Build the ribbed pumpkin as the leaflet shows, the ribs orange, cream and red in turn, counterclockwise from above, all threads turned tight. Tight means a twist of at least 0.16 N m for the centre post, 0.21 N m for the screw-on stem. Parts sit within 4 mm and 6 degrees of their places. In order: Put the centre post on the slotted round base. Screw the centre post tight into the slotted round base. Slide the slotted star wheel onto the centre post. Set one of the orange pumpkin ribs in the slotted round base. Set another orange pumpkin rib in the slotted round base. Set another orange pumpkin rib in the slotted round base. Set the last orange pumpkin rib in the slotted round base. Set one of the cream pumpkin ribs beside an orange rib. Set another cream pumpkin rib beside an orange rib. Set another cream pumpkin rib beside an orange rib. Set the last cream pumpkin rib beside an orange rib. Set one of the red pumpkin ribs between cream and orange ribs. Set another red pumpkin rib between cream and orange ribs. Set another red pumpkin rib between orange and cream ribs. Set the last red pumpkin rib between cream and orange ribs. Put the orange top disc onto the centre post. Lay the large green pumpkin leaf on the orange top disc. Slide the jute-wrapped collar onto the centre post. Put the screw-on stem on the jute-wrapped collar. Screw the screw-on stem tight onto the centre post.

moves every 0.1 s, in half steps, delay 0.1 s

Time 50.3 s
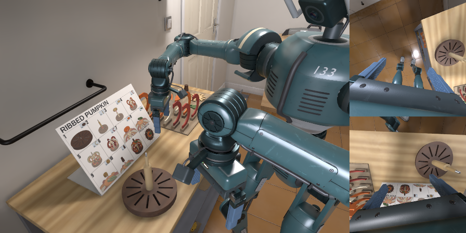C533 R487623436499600500476500403110e514568507 L517601325500600500451500587110e581561288

R541510615503506499500
R541508617503506499500
R541508617501504498500e621466565
R541508617500504500500e626470550
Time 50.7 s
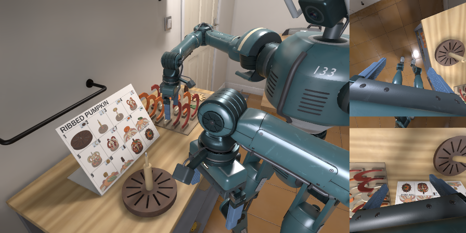C533 R496625462499600501473500404110e538560523 L517601325500600500451500587110e581561288

R539510614500506500500
R541510617
R541510617501504498500
R539508616500506500500e608478501
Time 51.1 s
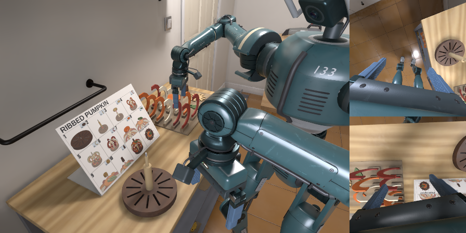C533 R505627487500600500470500405110e565553529 L518601325500600500451500587110e581561288

R539508616502506501500e596486494
R539510616502506501500e589486490
R539510616e573490486
R541508617501504498500e562496486
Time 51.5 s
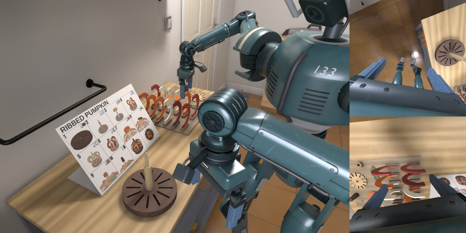C533 R515630512499600500466500406110e584550527 L518601325500600500451500587110e581561288

R539508616500504500500
R538510618500504500500
R538510618502504501500e526506492
R539508616502506501500e518514496
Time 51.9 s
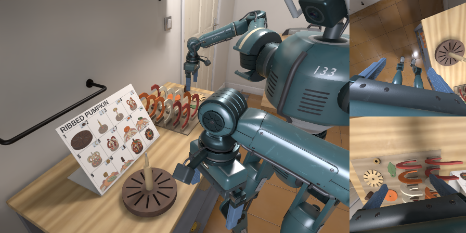C533 R523632537500600500463500407110e593551524 L517601325500600500451500587110e581561288

R541510617e511520500
R541512617501504498500e499522504
R539520616501504498500e487528508
R534532610502504501500
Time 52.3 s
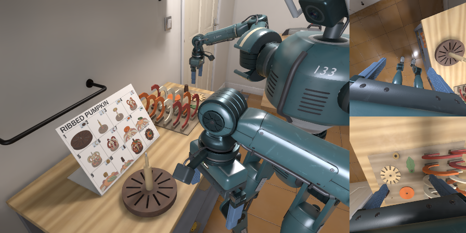C533 R533635563500600499459499409110e593556525 L518601325500600500451500587110e581561288

R530558594502504501500
R524584575
R514602550503502499500e461570507
R506608525
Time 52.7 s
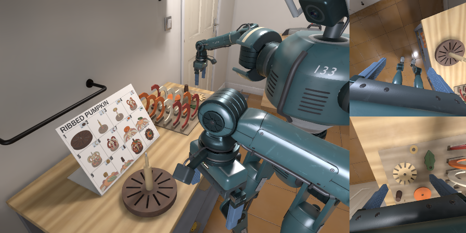C533 R539651579500600499457500410110e585568527 L518601325500600500451500587110e581561288

R499588508502500501500
R497556503
R498526499
R498508499
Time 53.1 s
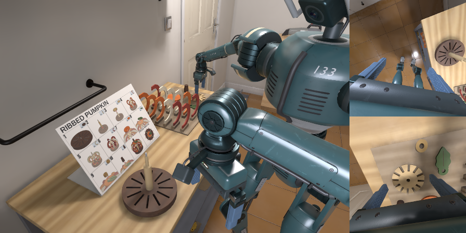C533 R539665580500600500457500410110e581577527 L517601325500600500451500587110e581561288

hold
hold
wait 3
R504512499
R511526500
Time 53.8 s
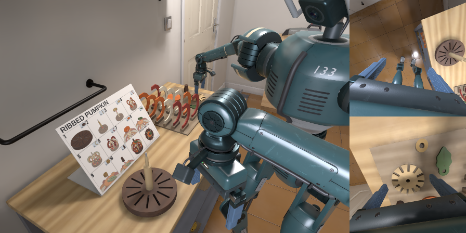C533 R539666580500600500457500410110e581577527 L517601325500600500451500587110e581561288

R511540500
R506548500500502500500
R500544500
R500532500
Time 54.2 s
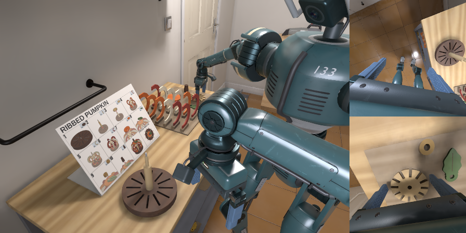C533 R540675580500600500457500410110e578584526 L517601325500600500451500587110e581561288

R500518500
hold
R499500502
hold
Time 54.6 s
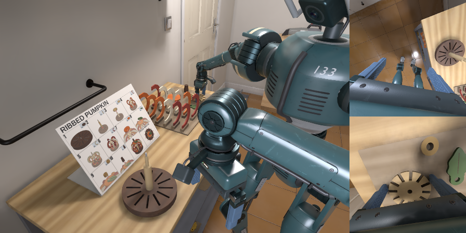C533 R540678580500600500457500410110e577585526 L517601325500600500451500587110e581561288

hold
R500500500500500500460
R500500500500500500460
R500500500500500500460
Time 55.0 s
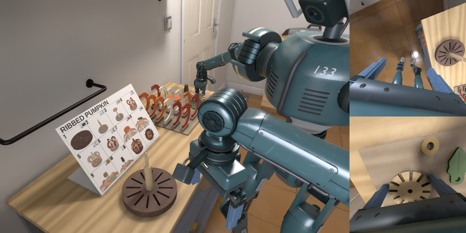C533 R540678580500600500457500410105e577585526 L517601325500600500451500587110e581561288

R500500500500500500490
R500500500500500500490
R500500500500500500490
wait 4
R500480500
R501456498
R501422498e533448508
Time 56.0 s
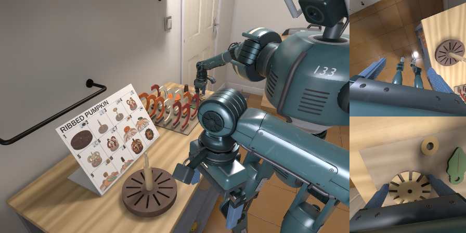C533 R540675580500600500457500410105e579582526 L517601325500600500451500587110e581561288

R501396498e541434504
R499382491e539424504
R494382481e537422498
R486392457498498499500e539428493 Le502500501
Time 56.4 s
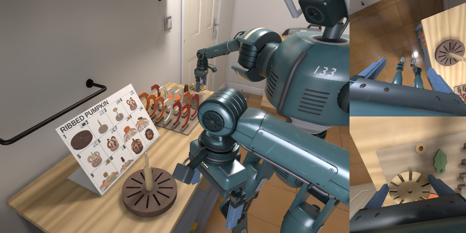C533 R540652579500600501456501410105e588566527 L518601325500600500451500587110e581561288

R478408430
R470436406498498499500
R466462390498496499500
R464480383e517470489
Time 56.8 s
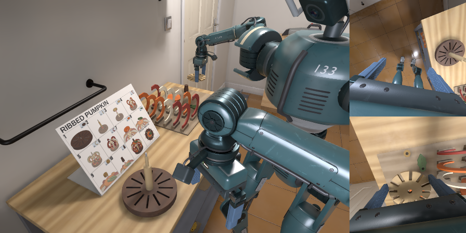C533 R535635563500600501458501409105e594553524 L518601325500600500451500587110e581561288

R462488382497498501500e506482494
R462492382497496501500e499484497
R462492382e484486503
R463492380498496499500e476490506
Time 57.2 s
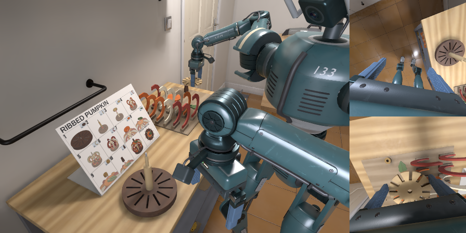C533 R526632538500600500460500408105e594549524 L517601325500600500451500587110e581562288

R463492380e467494509
R464492383498498499500e457496512
R463492385500496500500e446500514
R461490384e433510516
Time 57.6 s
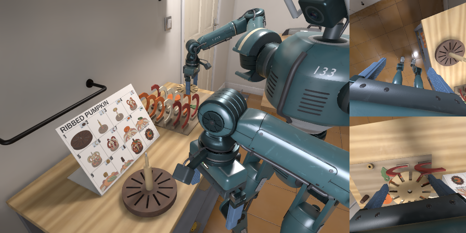C533 R518630512500600500462500407105e585548526 L518601325500600500451500587110e581562288

R461490384498498499500e420516516
R463492385498498499500e407520511
R463492385500496500500e392526504
R463492385500496500500e384532496
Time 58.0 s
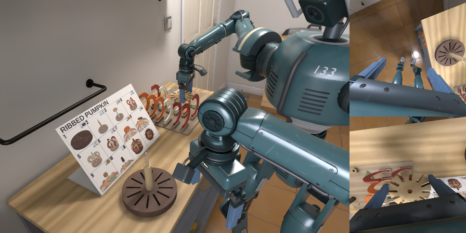C533 R509628487500600500465500406105e564552528 L518601325500600500451500587110e581562288

R461490384
R461490384498498499500
R461492384498496499500
R461492384
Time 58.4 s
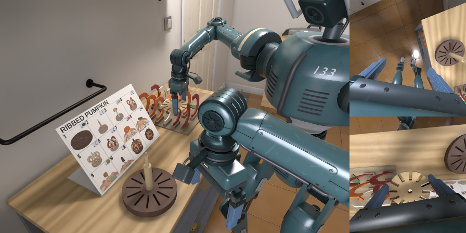C533 R501626462501600500467500406105e537560522 L517601325500600500451500587110e581562288

R461490384499496502500
R461490384
R462490382500496500500e397530407
R462490382e408518401
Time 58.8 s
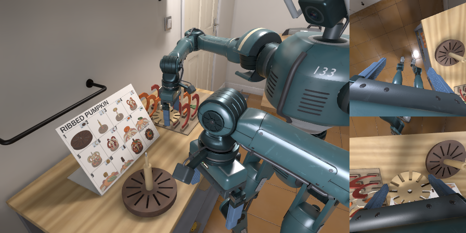C533 R492624436500600500469500405105e512568505 L517601325500600500451500587110e581561288

R461492384500496500500
R461492384
R463490385497496501500
R465494392
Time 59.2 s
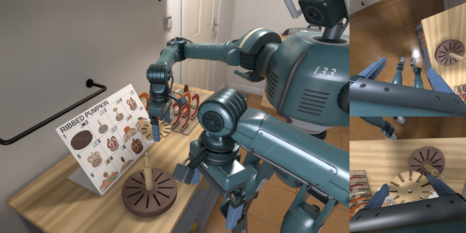C533 R484622411501600501471501404105e497571481 L517601325500600500451500587110e581562288

R469502404
R480516437499498502500
R489528471
R497522490
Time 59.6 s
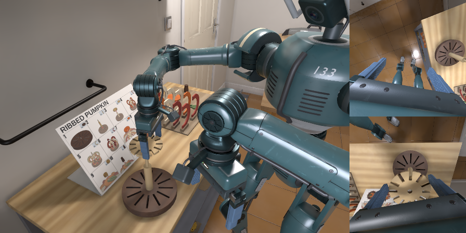C533 R478623394500600501473501404105e493573467 L517601325500600500451500587110e581562288

hold
hold
hold
R499500502
hold
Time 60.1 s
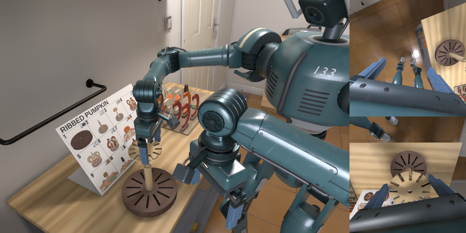C533 R478625393500600500473500404105e493574467 L517601325500600500451500587110e581562288

hold
hold
R500502500
R501504498
R503506499499502502500
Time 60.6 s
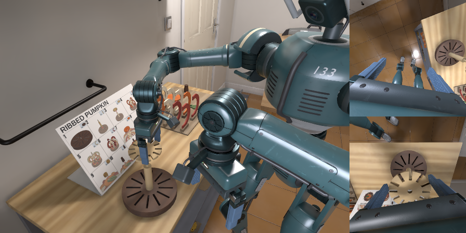C533 R478626393500600500473500404105e493574466 L517601325500600500451500587110e581562288

R503506499501502503500
R502508501501502503500
R500510500
R500510500
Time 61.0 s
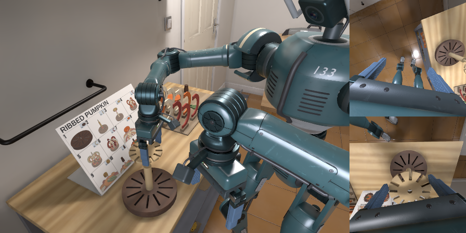C533 R478628393498600500472500404105e493575466 L517601325500600500451500587110e581562288

R500510500
R500510500
R500512500
R500512500
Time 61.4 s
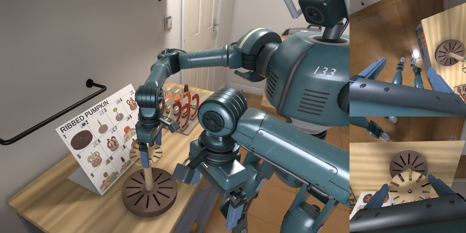C533 R478630393498600501472500404105e493576466 L517601325500600500451500587110e581562288

R500512500
R500510500
R500510500
R500510500
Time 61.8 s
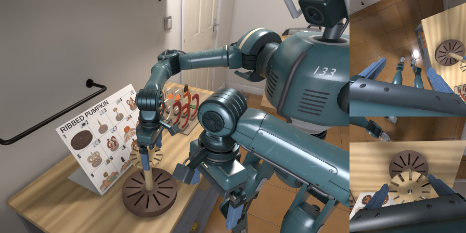C533 R478632393498600501472500404105e494577466 L517601325500600500451500587110e581562288

R500510500
R500512500
R500512500
R500512500
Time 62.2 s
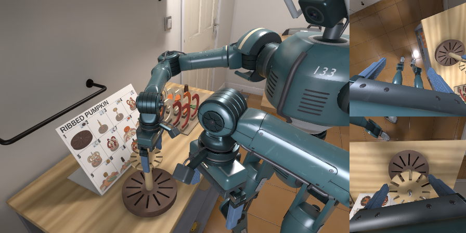C533 R478635393498600501472500404105e494578466 L517601325500600500451500587110e581562288

R500510500
R500510500
R500510500
R500512500
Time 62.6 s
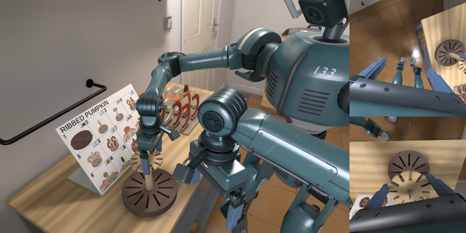C533 R478637393498600501472500404105e494579466 L517601325500600500451500587110e581562288

R500512500
R500512500
R500510500
R500510500
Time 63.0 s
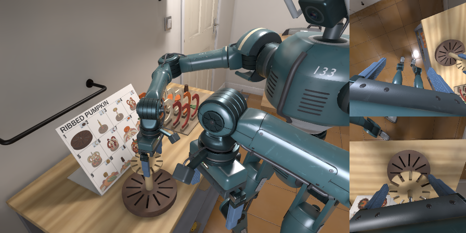C533 R478640393498600501472500404105e494580466 L517601325500600500451500587110e581562288

R500512500
R500512500
R498510499
R498508499
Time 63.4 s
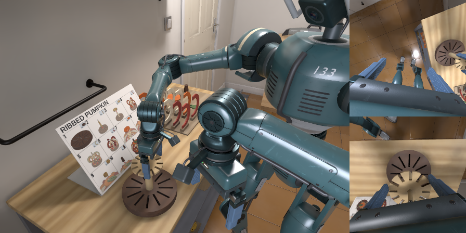C533 R478642393498600501472500404105e494581466 L517601325500600500451500587110e581562288

hold
hold
R500500500500500500510
hold
hold
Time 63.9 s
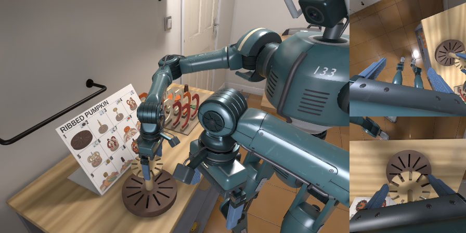C533 R478643393498600501472500404110e494581466 L517601325500600500451500587110e581562288

hold
R500498500
R499482502
R499462502
R500440500
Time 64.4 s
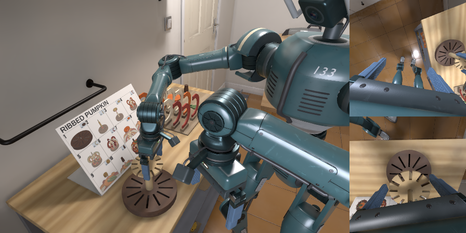C533 R478640393498600501472500404110e494579466 L517601325500600500451500587110e581562288

R500428500
R500434500
R500452500
R500476500
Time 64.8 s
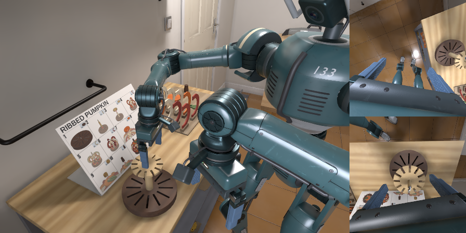C533 R478626393498600500472500404110e493574466 L518601325500600500451500587110e581562288

hold
R500500500
hold
R500498500500500500460
R500486506500502500460
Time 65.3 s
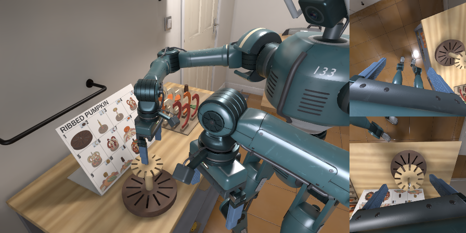C533 R478624393498600501472500404105e493574466 L517601325500600500451500587110e581562288

R500474517500508500460
R499480549497520501460e510484548
R500498583496534501460
R499510608496544501460
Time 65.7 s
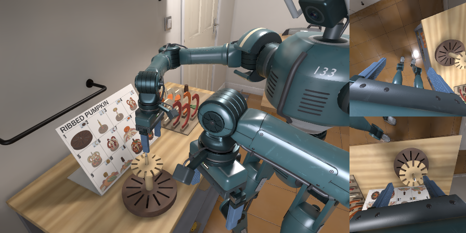C533 R478621403498600499458498409069e496571477 L517601325500600500451500587110e581562288

R499516619496548501460
R499516621496550499464
R499516621496552499500
R498516623496552499500
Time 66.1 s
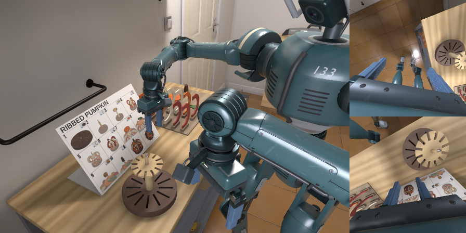C533 R478624429497600496428495431033e509570501 L517601325500600500451500587110e581562288

R500516623494550498500
R501516621494550498500
R498518623494550498500
R498518623494550498500
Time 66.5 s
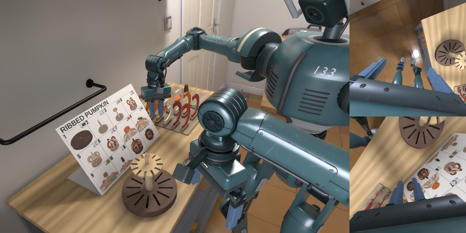C533 R478628456496600493407494463024e527564518 L518601325500600500451500587110e581562288

R498516623494550498500
R499516621495550496500e571476532
R499516621495552496500e562480523
R498516623495552496500e555484518
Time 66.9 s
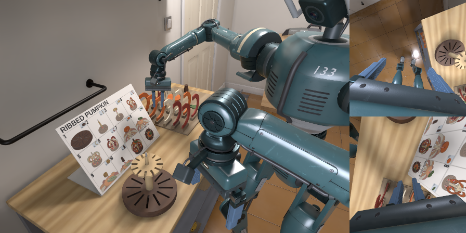C533 R478632483495599490400495501024e543557525 L518601325500600500451500587110e581562288

R498518623495550496500e546484513
R497516620492548497500e537490509
R499516614495546496500e523498506
R498512589497536497500
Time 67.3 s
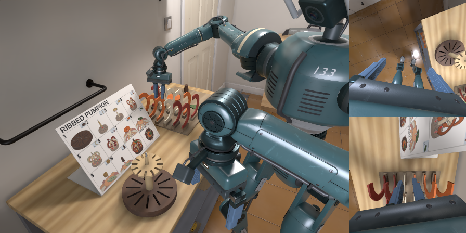C533 R478635509493599487407499537024e551555527 L517600325500600500451500587110e581561288

R500508558497524497500
R501504528
hold
R500500500502500501500
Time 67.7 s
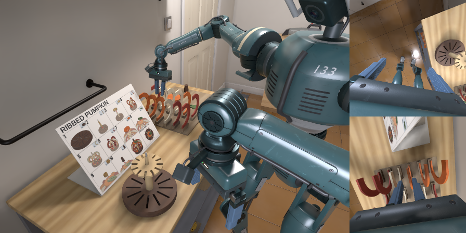C533 R478636517493599486412500547024e552555527 L518601325500600500451500587110e581561288

hold
hold
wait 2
R495520502
R491540507500502500500
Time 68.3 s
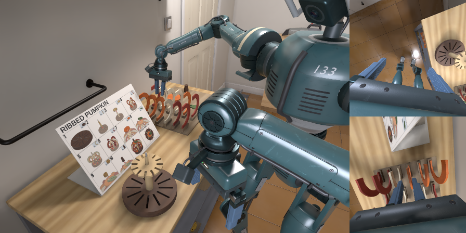C533 R478637517493599487412500547024e551556527 L518601325500600500451500587110e581561288

R494550506
R499546504
R500528500
R500510500
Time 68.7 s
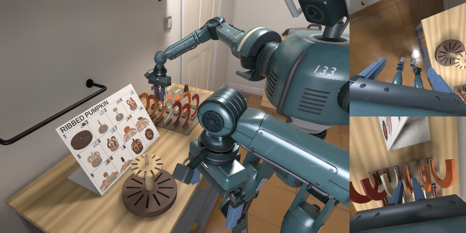C533 R477646518493599487412500548024e547557526 L517601325500600500451500587110e581561288

hold
hold
R500498500502500501476
hold
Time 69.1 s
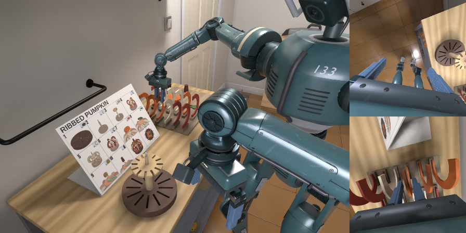C533 R477647518493599488412500548024e547557526 L517601325500600500451500587110e581561288

R500500500500500500500
hold
hold
hold
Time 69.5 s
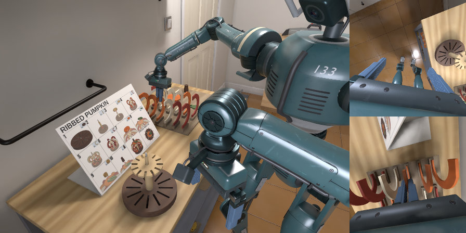C533 R477647518493599488412500548006e547557526 L517601325500600500451500587110e581561288

R500498500
R500482500
R500462500
R499436496500496500500e526492505
R499418485502490501500e528496506
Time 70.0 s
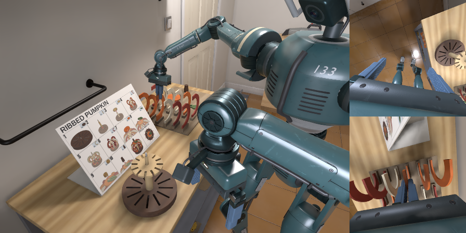C533 R477639518493599488412499547006e550556527 L517601325500600500451500587110e581562288

R495414456504474501500
R491424424505454504500
R488448398507438505500
R487470383509430503500
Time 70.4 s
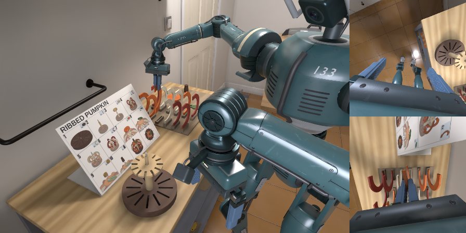C533 R475623503494599490402496518006e550555527 L518601325500600500451500587110e581562288

R487480378509426503500
R487480378507426505500
R487478378506426502500
R485478377506424502500
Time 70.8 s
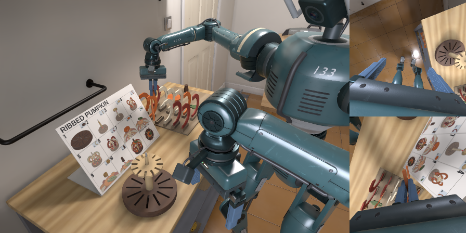C533 R472618476496600493407494463006e536560522 L518601325500600500451500587110e581562288

R485478377506424502500
R487478378506426502500
R487478378506426500500e409528429
R485478377506426500500e411518417
